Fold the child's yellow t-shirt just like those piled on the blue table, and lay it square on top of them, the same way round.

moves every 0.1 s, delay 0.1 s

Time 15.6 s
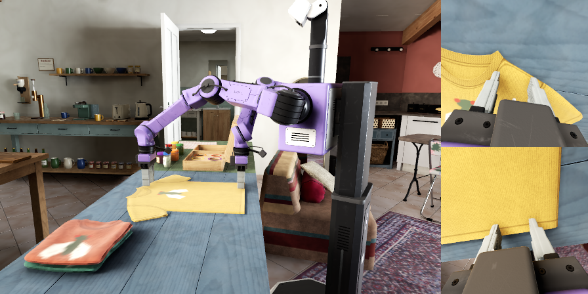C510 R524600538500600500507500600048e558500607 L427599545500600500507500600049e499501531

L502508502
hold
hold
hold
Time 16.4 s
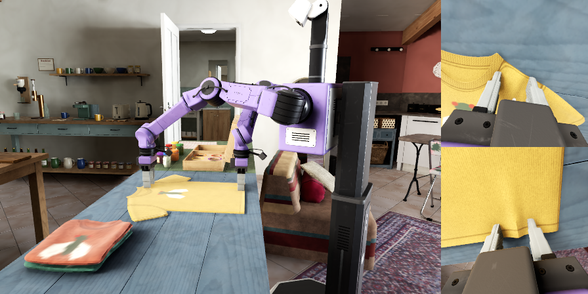C510 R524601538500600500507500600039e557504608 L427601546500600500507500600040e499502531

R501504502500500500495 L501503501500500500495
hold
R501504502500500500495 L501503501500500500495
hold
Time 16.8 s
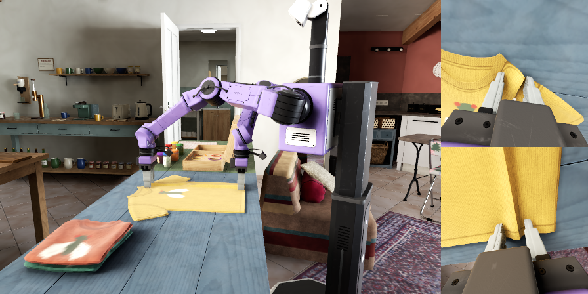C510 R524601538500600500507500600030e557504608 L427601546499600500507500600030e499502531

R500504502500500500495 L501503501500500500495
hold
R500504502500500500495 L501503501500501500495
hold
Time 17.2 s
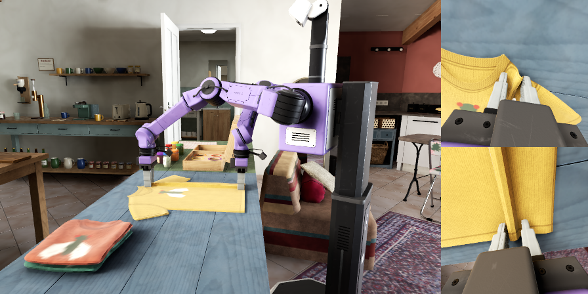C510 R524601538500600500507500600020e557504608 L427601546499600500507500600021e499502531

R501504502500500500495 L501504501500500499495
hold
R501504502500500500495 L501504501500500500495
hold
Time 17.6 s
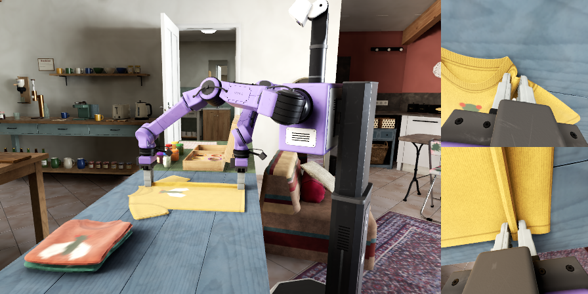C510 R524601538500600500508500600012e557504608 L427601546500600500507500600011e499502531

R501504502500500500497 L501503501500500500497
hold
R500504502500500500497 L501503501500500499497
hold
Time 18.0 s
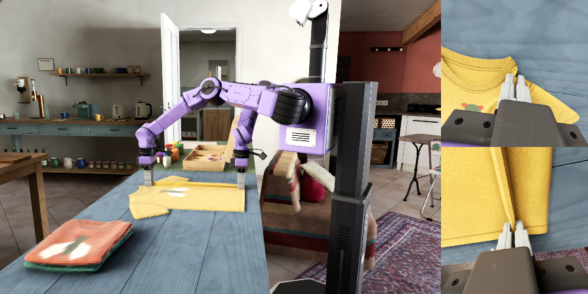C510 R524601538500600500508500600004e557504608 L427601546499600500507500600004e499502531

hold
hold
R501504502500500500497
R501502502 L501502501500500500505
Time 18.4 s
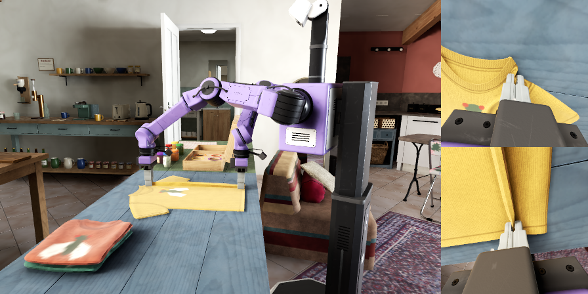C510 R524601538500600500508500600003e557504608 L427601546500600500507500600004e499502531

R500496502e497509491 L502496501
R500488502500499500505e498509496 L502488500501500500500
R499480502e499505498 L502480500
R500475502e499498494 L502474500
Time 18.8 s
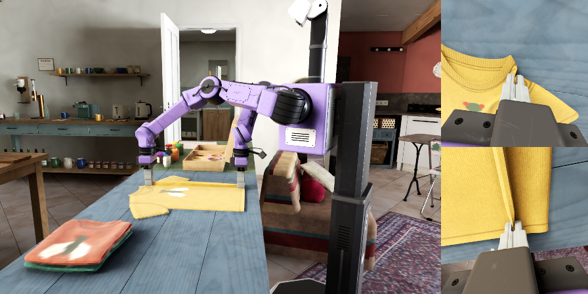C510 R524600538500600500507500600004e557504609 L427600546500600500507500600004e499501531

R501473501500500500500e499493491 L502472500
R501472500e500490491 L502472499
R501472500e500489490 L501472500
R501472501e500489489 L501472500
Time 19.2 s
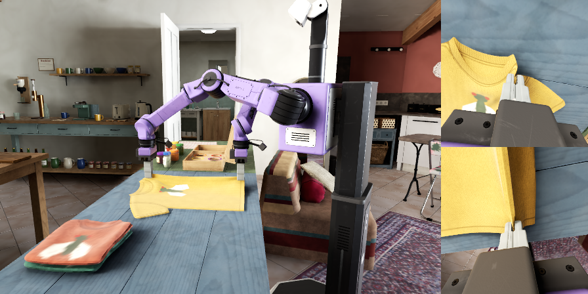C510 R524591538500600500507500600004e558502612 L427591545500600501507499600004e501495531

R501471501e500489489 L501471500
R501471502 L501470499
R501471502501499500500 L501470497500499500500
R502471503502498500500 L501470496501498500500
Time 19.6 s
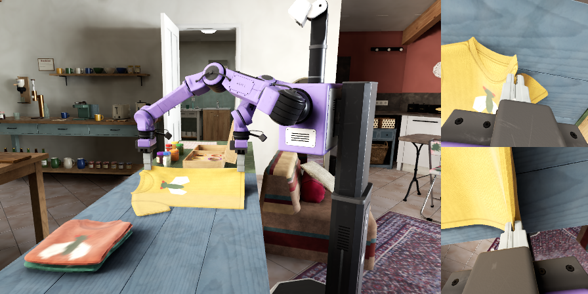C510 R524582538500600500507500600004e560497613 L427582545500600501507499600004e503489530

R501470505502497500500 L501469495502497500500
R501470506502497500500e500489487 L501469494502497499500
R501470507503496500500e500490488 L501469492502496499500
R502470508503496500500e500490487 L500469492503496499500
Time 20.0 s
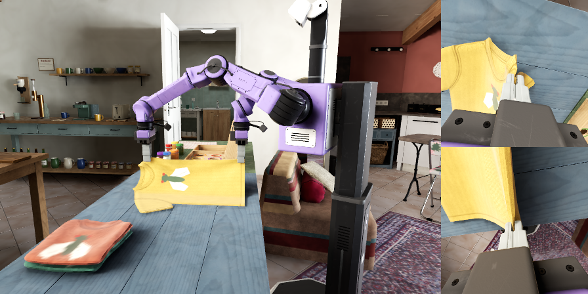C510 R524572539500600501504499600004e562491614 L427573543500600503504497600004e505483528

R501470508503495500500e500489485 L501469491503495500500
R501470509504495500500e501488485 L501470489503494500500
R501470509504494500500 L501469488503494500500
R501471510504494500500 L501470488504494500500
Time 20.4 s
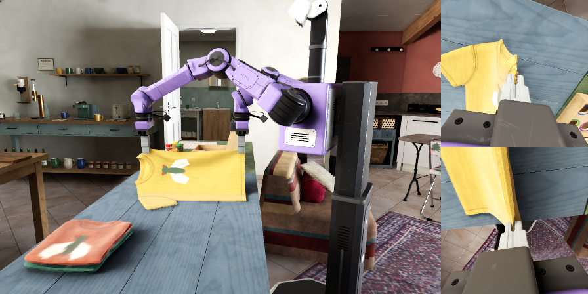C510 R524563541500600505499495600004e564487615 L427563540500600506499494600004e506477525

R500471510504493500500 L501471488504494500500e498488481
R500472511504493500500 L501472487504493500500
R499473511505493500500 L502472486504493500500
R499475511505493500500 L502473486504493500500
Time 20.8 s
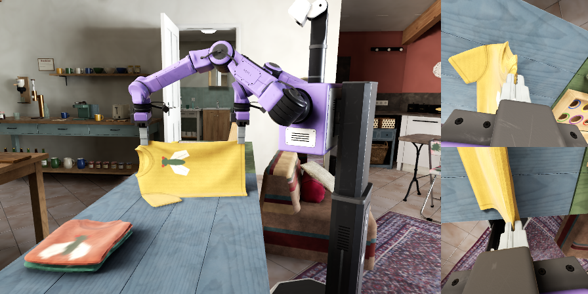C510 R524554543499600509492491599004e566482615 L427554535499600510492490599004e509472522

R500482509 L502480490503494500500
hold
R501496504501498500500
hold
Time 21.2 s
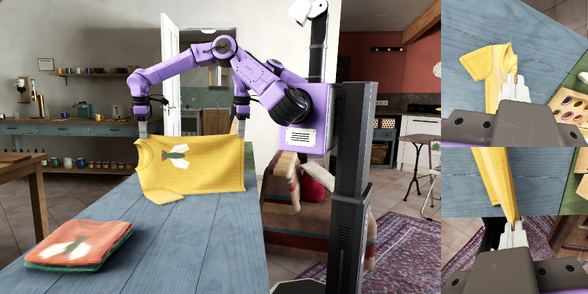C510 R523548545498599512487488598004e568479615 L427548532498599513486487598004e511467519

hold
hold
hold
hold
hold
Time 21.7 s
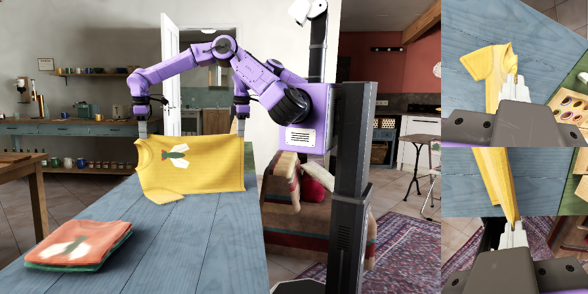C510 R523548545498599513486487598004e568478615 L427548532498599513486487598004e511467519

hold
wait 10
Le489504484
L501501501e486502474
Le484501463
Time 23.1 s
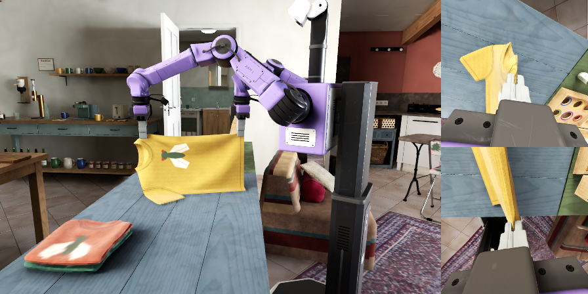C510 R523548546498599513486487598004e568478615 L427548532498599513486487598004e511467518

Le482501456
R501501501 Le481503452
Le481506451
Le481510452
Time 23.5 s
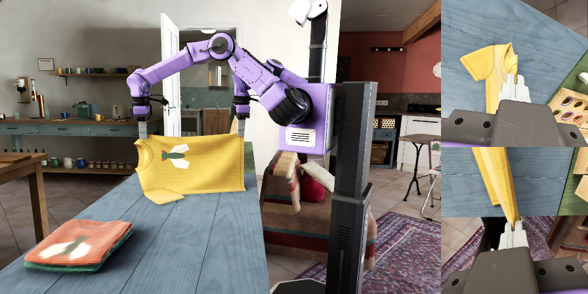C510 R523548545498599512486487598004e568478615 L427548532498599513486487598004e508466509

Le481514453
Le481517454
Le481520454
Le482523456
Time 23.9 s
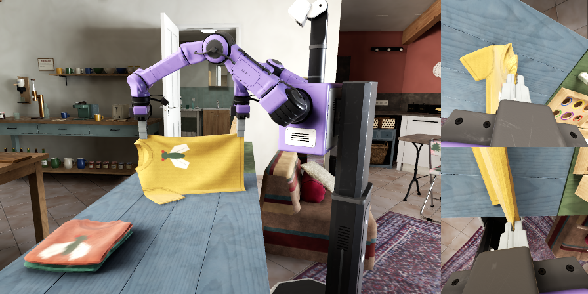C510 R523548545498599512486487598004e568479615 L427548532498599513486487598004e505467497

L501500501e482527458
Le483530460
Le484532462
Le484534465
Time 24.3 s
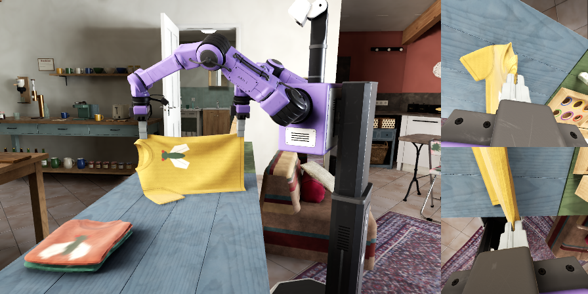C510 R523548545498599512486487598004e568479615 L427548532498599513486487598004e500472486

L501500501e485536468
Le486537471
Le488538474
Le489537478
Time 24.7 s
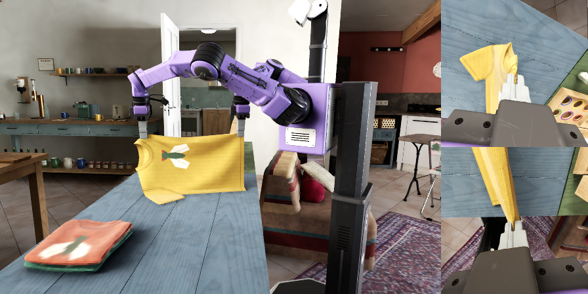C510 R523548545498599512486487598004e568478615 L427548532498599513486487598004e497481478

Le490538481
Le491537484
R501496504501499500500 L501495497501499500500e494532483
R500487507503496500500 L501486491503496501500
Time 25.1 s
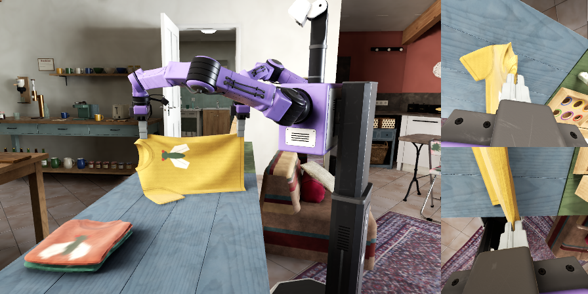C510 R523548545498599512486487598004e568479615 L427548532498599513486487598004e493490473

R499479511504493501500 L502478486504493501500
R498475513506491501500 L504473482505491501500
R497474515506489501500 L505473480506490501500
R496475516506489501500 L505474479506489501500
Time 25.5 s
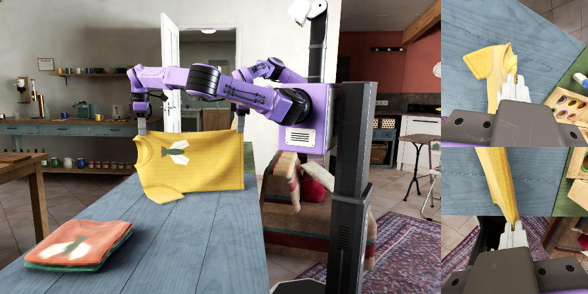C510 R523543547497599516481484597004e570476615 L427543528496599516481483597004e494494467

R494476517506488502500 L505476477506488501500
R493477517507488502500e498496484 L505477476506487501500
R492477517507487502500 L506477476506487502500
R492477517507487502500 L507477476506487502500
